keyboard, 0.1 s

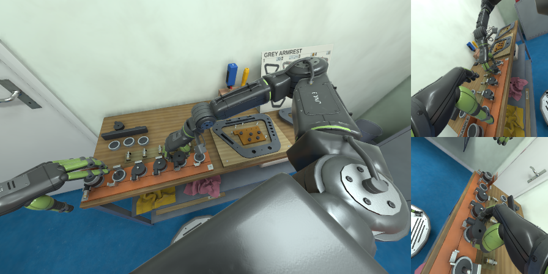R -105 484 274, 1 100 -2, -99 1 -11, 42, tips 15 19 124, 24 76 125, 6 75 125, -10 43 56, -22 42 51. L -304 358 111, 20 95 23, -61 31 -73, 96, tips 15 12 123, 21 -106 124, 4 -106 125, -13 -107 122, -28 -104 102. Base. Head -30 52. Camera 555, 0 79 61, 100 0 0

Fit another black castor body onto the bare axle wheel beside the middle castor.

R> d1 f7 s1 x15
